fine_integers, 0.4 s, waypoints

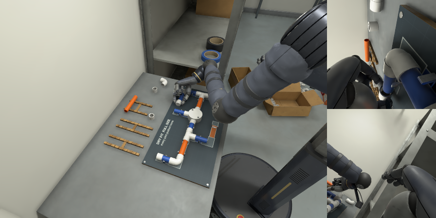R 259 -102 151, 61 61 -50, 36 35 86, 96, tips 15 -12 123, 21 106 124, 4 106 125, -13 107 122, -28 104 102. L 454 252 30, -39 66 -64, -86 -51 0, 11, tips 15 -28 124, 16 -62 125, 7 -45 63, -10 -43 56, -22 -42 51. Camera -36 718 700, 54 -41 -73, -61 -79 -1
25855,-10191,15138,9354,22464,12917,9600,1495,-1206,12305,2111,10571,12422,396,10638,12530,-1253,10675,12160,-2814,10439,10221,45417,25177,2952,-21944,12467,10254,1105,1513,-2776,12449,1562,-6234,12534,694,-4528,6259,-1008,-4303,5593,-2202,-4205,5068

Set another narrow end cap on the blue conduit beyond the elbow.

25847,-10182,15144,9370,22449,12906,9600,1492,-1200,12307,2112,10562,12425,393,10631,12533,-1256,10666,12164,-2816,10434,10224,45863,24400,2550,-21947,12469,10237,0,1700,-4536,11937,1822,-4621,11957,692,-4491,6297,-1020,-4327,5584,-2149,-4162,5098
